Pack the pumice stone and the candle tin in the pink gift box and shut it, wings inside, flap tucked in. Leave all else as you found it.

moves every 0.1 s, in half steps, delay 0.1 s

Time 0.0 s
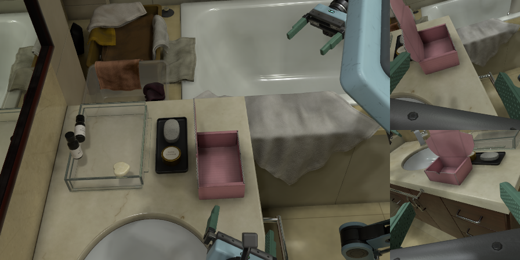C549 R568697495427527437438512577110e652739504 L515700362513535593588538473110e563727280

hold
B500498501
B501492504
B501485508
B502478511
B503473514
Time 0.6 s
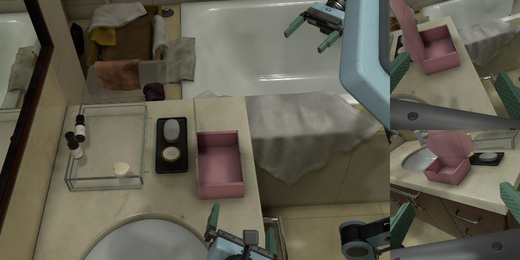C549 R566697498428527436437512576110e651739508 L516700364512535593589538474110e564727282

B503469516
B503468517
B503469516
B503472514
B502477512
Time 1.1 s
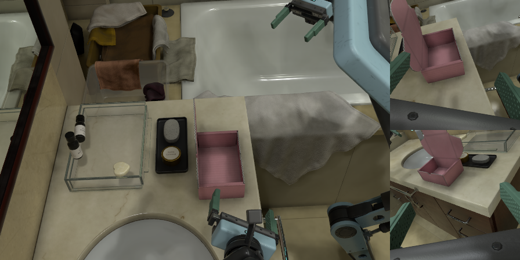C549 R559697511432527432432512572110e642739524 L516700373506535594590538480110e569727294

B501483509
B501490505
hold
hold
hold
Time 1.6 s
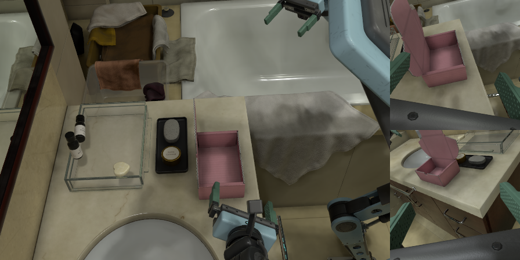C549 R555697515434527430430512571110e638739532 L516700377504535594591538482110e571727300

hold
hold
hold
hold
R465508478508490499500
R431516458516480497500
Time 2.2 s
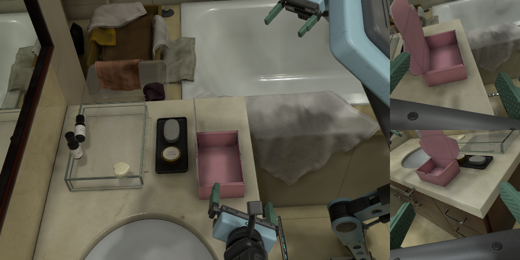C549 R556697515434527430430512571110e638739532 L516700376504535594591538482110e571727300

R415522447518476497500
R411522445520476496492
R409522446520474496500
R413522447520474496489
R429518458516480497500
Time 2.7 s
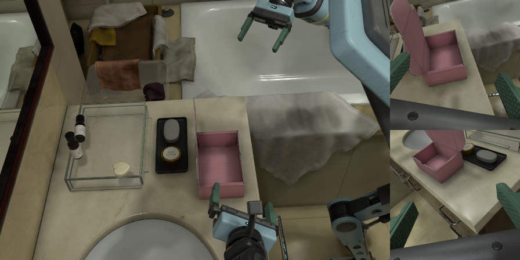C549 R534702501452541422416504554102e622725546 L516700377504535594591538482110e571727300

R448512469512486498500
R459508475510490500500e468416526
R459508475508490501493e473388527
R465510486506492499500e472430513
R472508493506496499500e462508493
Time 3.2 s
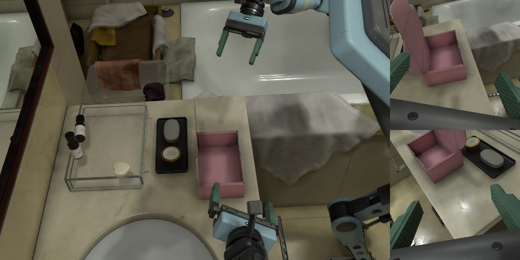C549 R519706492465551421409501541087e609700555 L516700377504535594591538482110e571727300

R477506488504494499500e454548482
R477506486504494499500e456538482
R477506486506494499500e463524485
R479506488506494499500e460522483
R479506488504494499500e460522481
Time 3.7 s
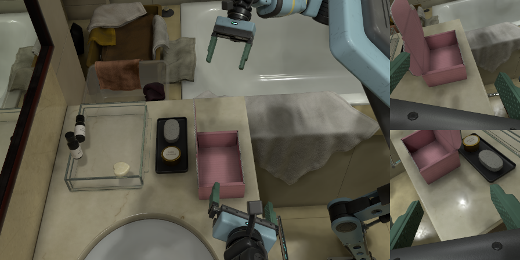C549 R512708488470555422406499535087e598705551 L516700377504535594590538482110e571727300

R480506490504494499500e461522479
R470508483506492499492e448528469
R445518467512484498500e409528446
R420526454518478497493e381514426
R411528445520474496500
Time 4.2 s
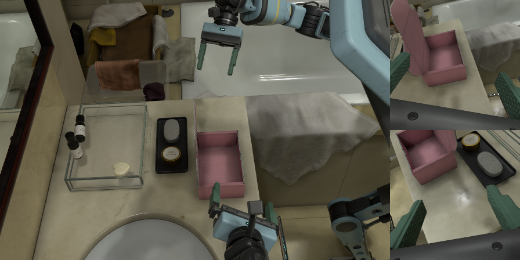C549 R503711483478560423403499526079e582713542 L516700377504535594590538482110e571727300

R413530445520474496500
R415534447520474496500
R421540447518476497500
R438546450514484499500
R456544461508492501500
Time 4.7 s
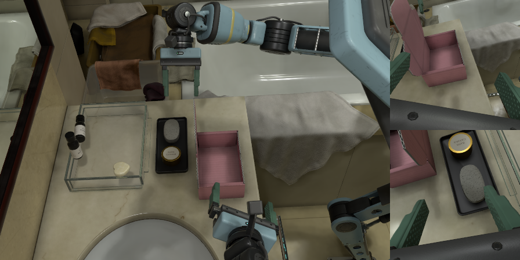C549 R480720467500574433400500500073e551706517 L516700377504535594591538482110e571727300

R478526482
hold
hold
hold
R498520490
